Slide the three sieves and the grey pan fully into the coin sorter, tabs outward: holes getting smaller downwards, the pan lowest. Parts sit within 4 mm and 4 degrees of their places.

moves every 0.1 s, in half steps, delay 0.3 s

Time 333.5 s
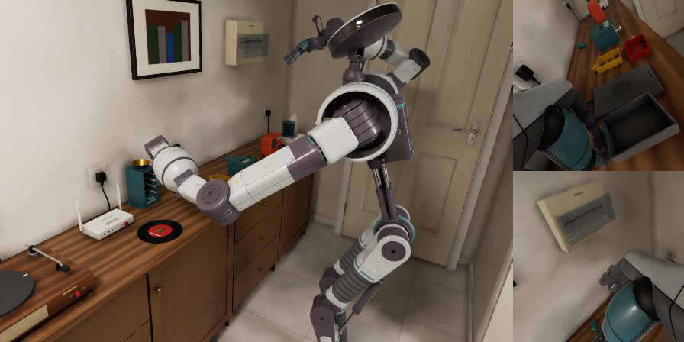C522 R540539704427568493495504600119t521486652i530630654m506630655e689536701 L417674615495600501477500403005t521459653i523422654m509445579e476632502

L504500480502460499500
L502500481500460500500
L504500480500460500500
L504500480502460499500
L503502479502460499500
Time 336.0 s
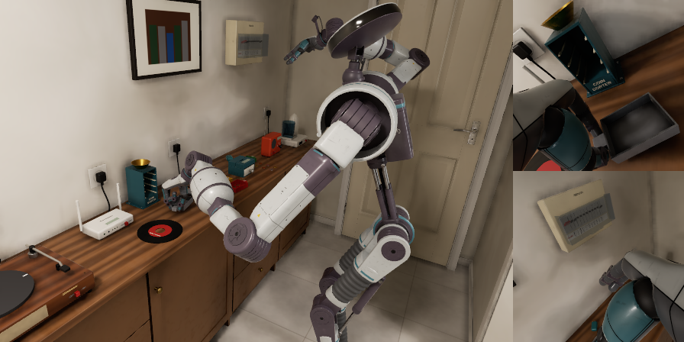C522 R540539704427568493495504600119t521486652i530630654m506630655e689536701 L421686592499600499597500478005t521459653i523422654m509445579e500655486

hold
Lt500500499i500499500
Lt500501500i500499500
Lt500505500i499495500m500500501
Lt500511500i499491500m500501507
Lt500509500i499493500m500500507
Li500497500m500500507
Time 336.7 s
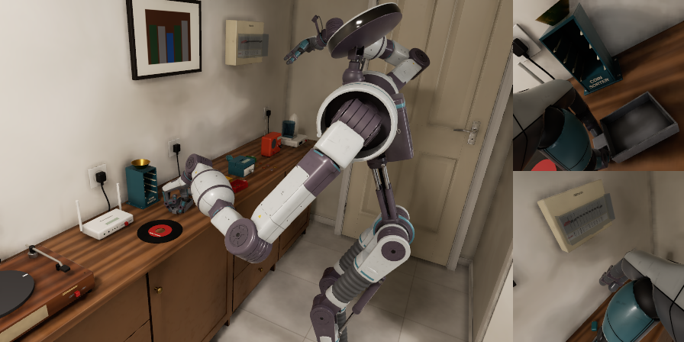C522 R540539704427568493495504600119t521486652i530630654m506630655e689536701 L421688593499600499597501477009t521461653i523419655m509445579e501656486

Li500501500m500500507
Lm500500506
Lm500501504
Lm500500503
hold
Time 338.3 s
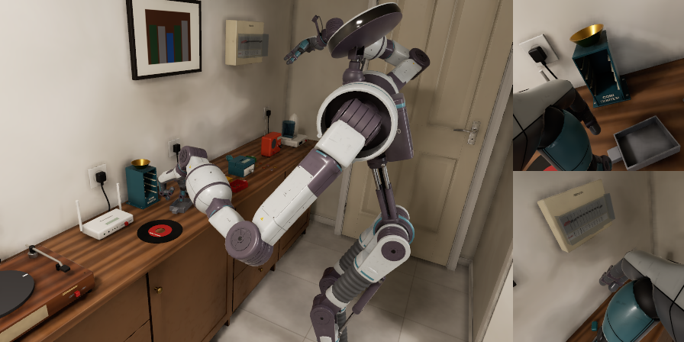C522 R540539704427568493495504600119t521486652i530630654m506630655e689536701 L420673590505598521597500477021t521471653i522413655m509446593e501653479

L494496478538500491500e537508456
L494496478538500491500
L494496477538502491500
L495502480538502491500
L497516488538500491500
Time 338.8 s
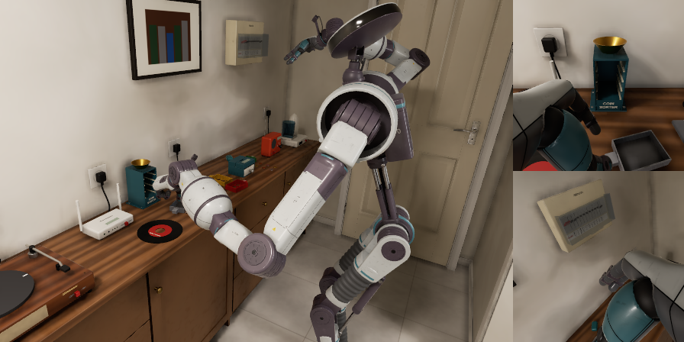C522 R540539704427568493495504600119t521486652i530630654m506630655e689536701 L419671586513585551597500476021t521471653i522413655m509446593e511656468

L499532498534500493500
L502546510524500495500
L505552520
L503536516504498498500
hold
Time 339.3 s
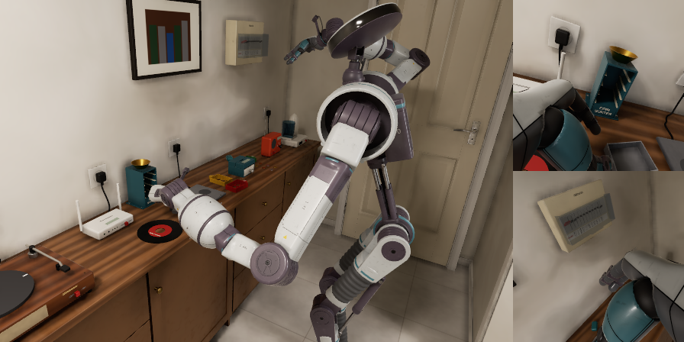C522 R540539704427568493495504600119t521486652i530630654m506630655e689536701 L419674583519564574597500475021t521471653i522413655m509446593e520660463

L502502499500500500500
L502500499
hold
L501504502
L501516506
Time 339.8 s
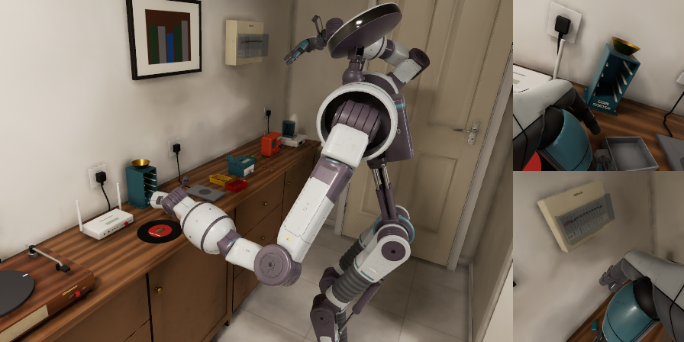C522 R540539704427568493495504600119t521486652i530630654m506630655e689536701 L419679586519562576597500475021t521471653i522413655m509446593e523663466

L503530512
L505536515
L505534515
L502528514
L503522512
L502514508
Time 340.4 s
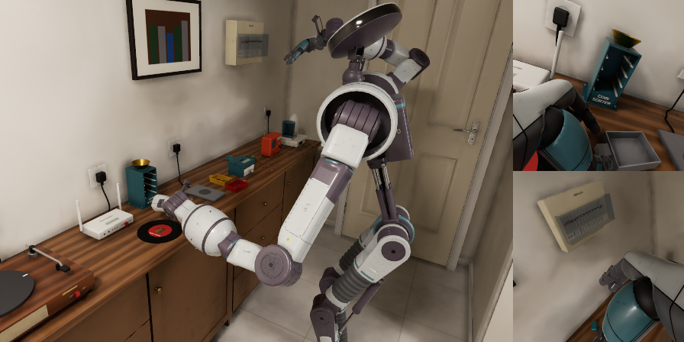C522 R540539704427568493495504600119t521486652i530630654m506630655e689536701 L420685588520562576597500475021t521471653i522413655m509446593e523664468

hold
hold
Lt500499500i500501500
Lt500496500i500504500
hold
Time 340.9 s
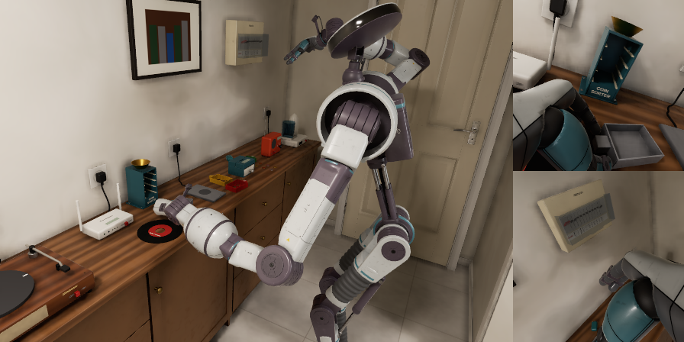C522 R540539704427568493495504600119t521486652i530630654m506630655e689536701 L420689591519562576597500475021t521471653i522413655m509446593e524666470

Li500505500
Lt500497500i501505500
Li501505500
Lt500497500i501505500
Lt500497500i500505500
Lt500497500i500505500
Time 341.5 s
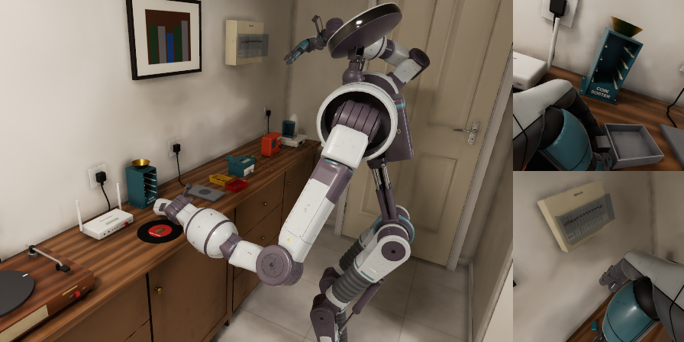C522 R540539704427568493495504600119t521486652i530630654m506630655e689536701 L420689591519562576597500475014t521467653i523419655m509446593e524666470

Lt500497500i500505500
Li500503499
Lt501491498i502509497m500500497
Lt501484495i502515494m500501496
Lt502483495i503516494
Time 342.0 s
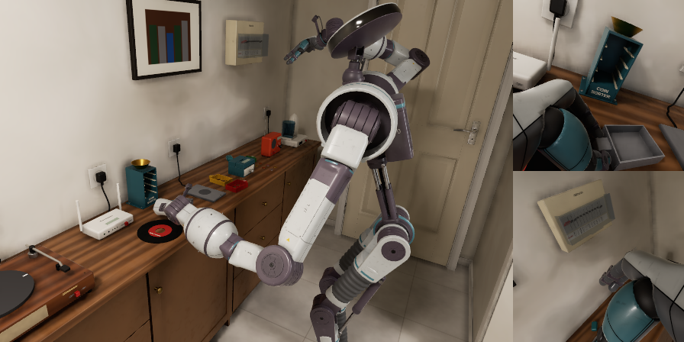C522 R540539704427568493495504600119t521486652i530630654m506630655e689536701 L420689591519562576597500475008t522464653i524425655m509446593e524666470

Lt502483495i503517494m500500496
Lm500500496
Lm500500496
Li502516495m500500496
hold
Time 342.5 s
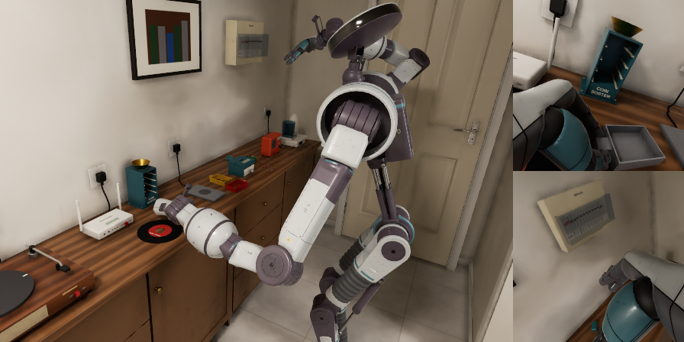C522 R540539704427568493495504600119t521486652i530630654m506630655e689536701 L420689591519562576597500475006t522462653i524426654m509446588e524666470

L500494500m500500496
L500472500
L500446500500498500500m500500497
L503424497500492500500
L507416497502486499500i503517494m500499498
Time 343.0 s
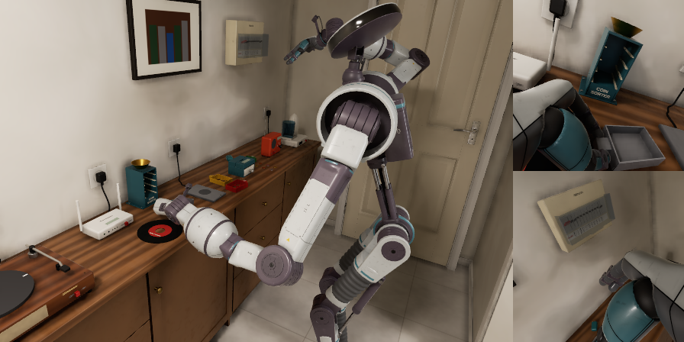C522 R540539704427568493495504600119t521486652i530630654m506630655e689536701 L421689591519562576597500475006t521462653i524426655m509446582e524666470

L512420497502476499500
L514428498500468500500
L516436497501462502500
L516438497501462502500
L518446496502462499500
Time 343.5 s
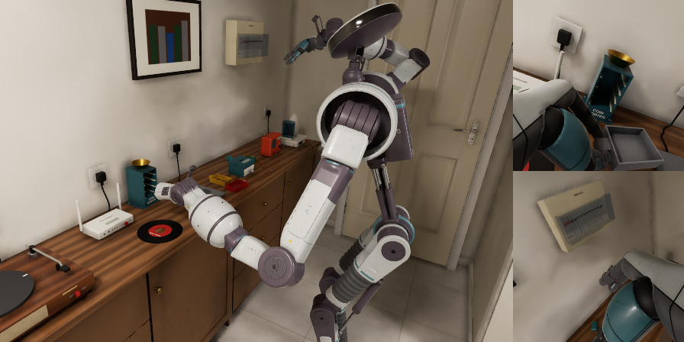C522 R540539704427568493495504600119t521486652i530630654m506630655e689536701 L422669590509561579599500488006t521462653i524426655m509445579e526666470

L516452497502462499500
L517466499500460500500
L515476500500460500500
L515490500500460500500
R500500500 L515504500500462500500e546522565
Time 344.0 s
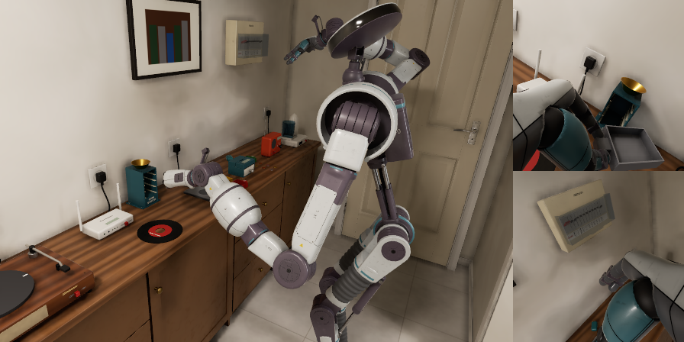C522 R540539704427568493495504600119t521486652i530630654m506630655e689536701 L424655588482560578597500522006t521462653i524426655m509445579e538676484

L516520501498462501500e539514541
L515530500499460503500e533510529
L516542501501460502500e533510529
L516554501500462500500e529508524
L515558504500462500500e516504515
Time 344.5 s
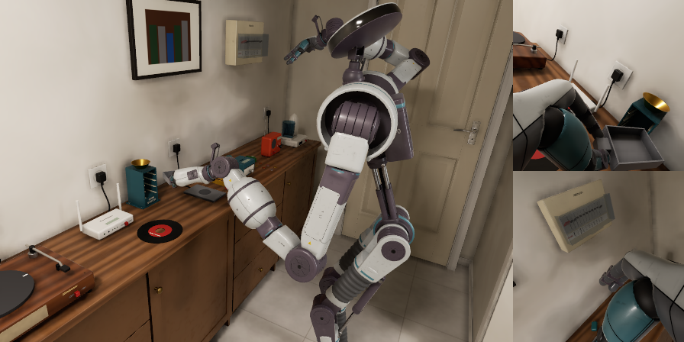C522 R540539704427568493495504600119t521486652i530630654m506630655e689536701 L427654587456559567584500554006t521462653i524426655m509445579e549683501

L513562505500462500500e499500507
L501564511500464500500e476496505
L483560517498468501500e452490507
L465546525498478501500e428482501
L459532526499490498500e417476492
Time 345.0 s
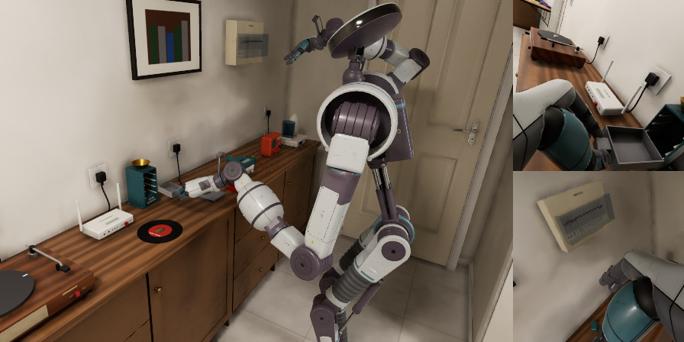C522 R540539704427568493495504600119t521486652i530630654m506630655e689536701 L430668586436558549561499580006t521462653i524426655m509445579e555685505

L470516516e442482489
L489506505499500498500e476492496
hold
hold
hold
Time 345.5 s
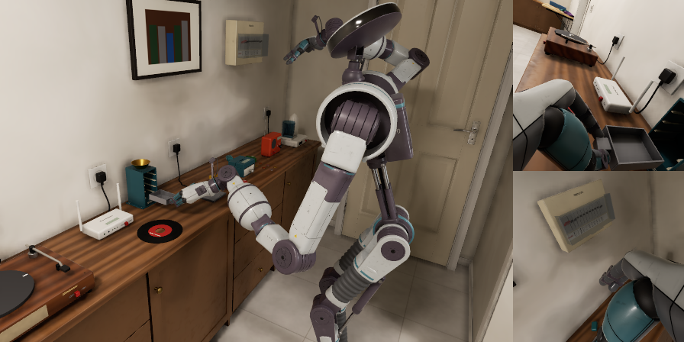C522 R539539704427568493495504600119t521486652i530630654m506630655e689536701 L422677591429558540549500587006t521462653i524426655m509445579e540680505

hold
L490502511504498498500
L483502521506496499500e474492516
L481502522504496500500e462488509
L483502515e464486499
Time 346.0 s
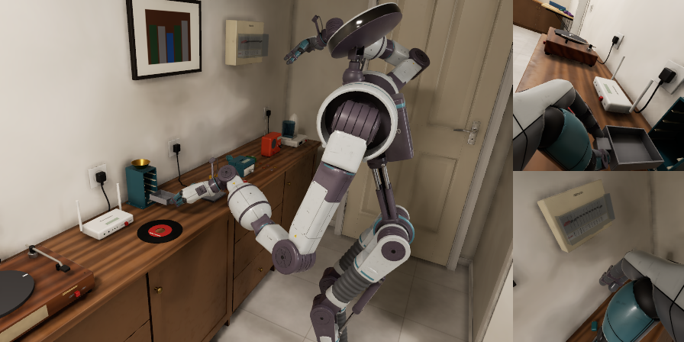C522 R540539704427568493495504600119t521486652i530630654m506630655e689536701 L422677591429559540549500587006t521462653i524426655m509445579e539680505

L482502513502500499500e476490505
L483498510t504483496m500499499e483494510
L484500508e487496510
L486498509
L490498507
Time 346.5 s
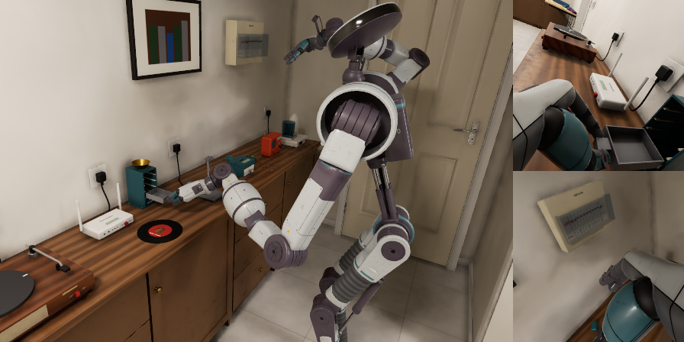C522 R540539704427568493495504600119t521486652i530630654m506630655e689536701 L417677595429558540547497588006t521462653i524426655m509445579e532678507

hold
L499500498
hold
hold
hold
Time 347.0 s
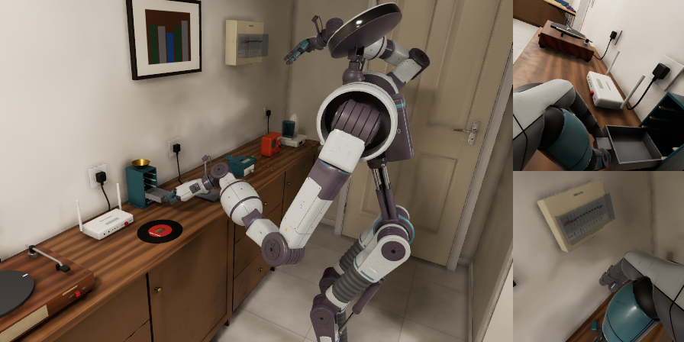C522 R540539704427568493495504600119t521486652i530630654m506630655e689536701 L415677597429558540548497588007t522462653i524426655m509444578e530677509

L485500509
L466500518e458482509
L453498526e437470507
L448500526498500501500e443472515
L449500528e458478528
L453500526
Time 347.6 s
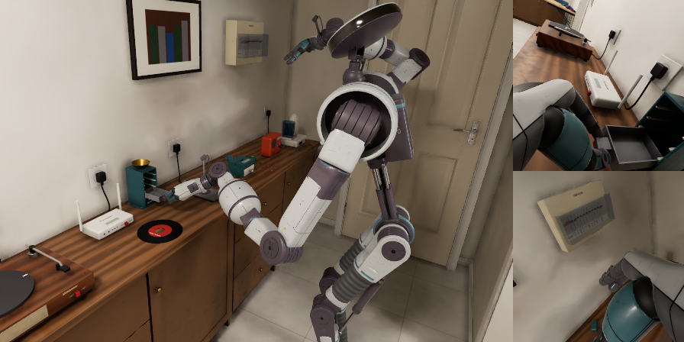C522 R540539704427568493495504600119t521486652i530630654m506630655e689536701 L412677599429557541548497588007t522462653i524426655m509444578e527676511

L460496523
L466498518
L475502514
L483500510t503487496i502512496
L491500504t501496499i501504499
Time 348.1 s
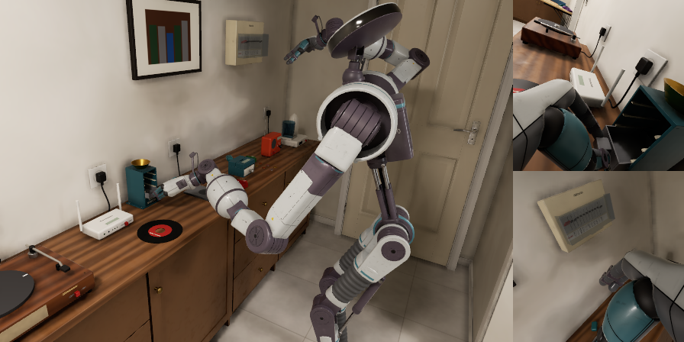C522 R540539704427568493495504600119t521486652i530630654m506630655e689536701 L399677606429557540548498588007t522462653i524426655m509444578e516670517

Lt500501500i500499500
hold
Lt501501500
Li500499500
Lt501503500i500497500
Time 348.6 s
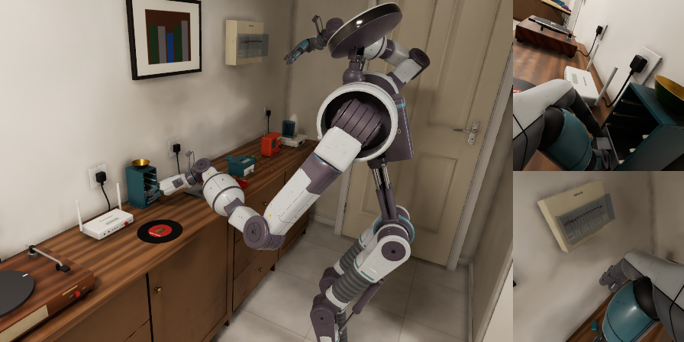C522 R540539704427568493495504600119t521486652i530630654m506630655e689536701 L395677608429557540548498588008t521463653i524424655m509444578e514669520

L500500500t500507500i499491500m500501504
Lt499508500i498490500m500502508
Lt499505500m500501510
L500500500t500501500i499497500m500501509
Lm500500506
